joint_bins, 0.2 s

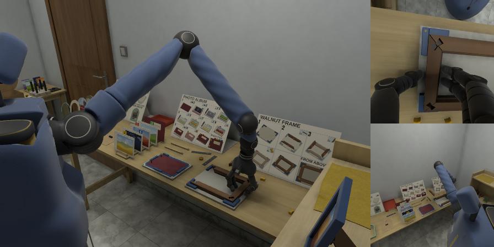R joints 135 48 95 110 48 17 69, 118 -878 38, 7 8 -99, 76 64 11, 40, tips 0 -32 176, 15 31 178, -15 30 177. Torso joints 640. Base. Camera -906 -435 874, 90 -17 -41, -20 -98 -4

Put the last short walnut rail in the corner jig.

128 127 127 128 129 129 128 68 128 128 128 128 128 128 128 128 128 128 128 128 128
